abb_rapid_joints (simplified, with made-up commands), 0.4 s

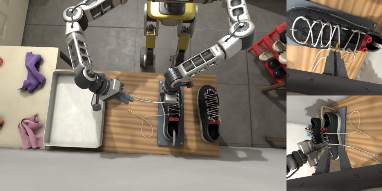R joints 97 51 -85 74 -52 70 11, 568 -206 1086, 24 71 -67, 24 -71 -66, 20. L joints 111 1 -115 70 -77 68 156, 549 -26 980, 30 0 -95, 95 1 30, 3. Torso joints 386. Base. Camera 687 -129 1866, -18 -2 -98, -5 100 -1
T_ROB_R: MoveAbsJ [97.1,51.3,-84.5,73.5,-52.3,69.6,11.2], v10, fine, tool0;
T_ROB_R: g_MoveTo 20.1;
T_ROB_L: MoveAbsJ [111.3,1.1,-115.3,69.9,-77.2,67.7,155.7], v10, fine, tool0;
T_ROB_L: g_MoveTo 3.1;
Set_torso [385.9];
Set_base [0.0,0.0,0.0];

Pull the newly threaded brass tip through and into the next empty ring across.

T_ROB_R: MoveAbsJ [97.1,51.3,-84.5,73.6,-52.3,69.6,11.2], v10, fine, tool0;
T_ROB_L: MoveAbsJ [109.8,3.7,-116.6,70.0,-78.4,66.2,153.5], v80, fine, tool0;
T_ROB_L: g_MoveTo 0.1;
